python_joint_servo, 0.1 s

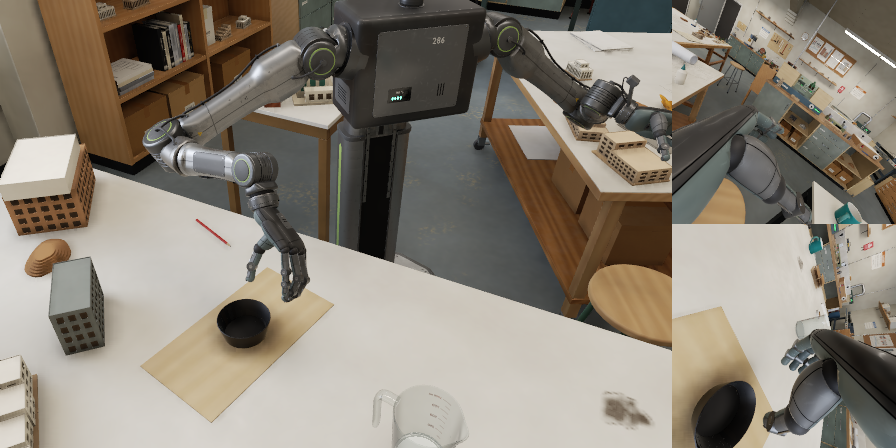R joints -1 65 127 -133 67 158, 518 -512 150, 31 -46 -83, 70 70 -12, 80, tips 18 7 148, 25 104 149, 5 105 149, -15 105 145, -33 107 129. L joints 6 54 140 -3 -89 134, 577 508 326, 93 -10 -35, -12 -99 -3, 114, tips 18 13 147, 25 -124 148, 5 -124 149, -15 -125 145, -33 -123 122. Torso joints 753. Camera 1328 -677 941, -74 28 -61, 34 94 2
right.servo_j([-0.020, 1.130, 2.216, -2.313, 1.162, 2.750])
right.gripper.move(0.080)
right.move_thumb(0.018, 0.007, 0.148)
right.move_index(0.025, 0.104, 0.149)
right.move_middle(0.005, 0.105, 0.149)
right.move_ring(-0.015, 0.105, 0.145)
right.move_little(-0.033, 0.107, 0.129)
left.servo_j([0.098, 0.948, 2.447, -0.046, -1.559, 2.345])
left.gripper.move(0.114)
left.move_thumb(0.018, 0.013, 0.147)
left.move_index(0.025, -0.124, 0.148)
left.move_middle(0.005, -0.124, 0.149)
left.move_ring(-0.015, -0.125, 0.145)
left.move_little(-0.033, -0.123, 0.122)
torso.move(0.753)

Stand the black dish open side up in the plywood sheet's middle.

finish()
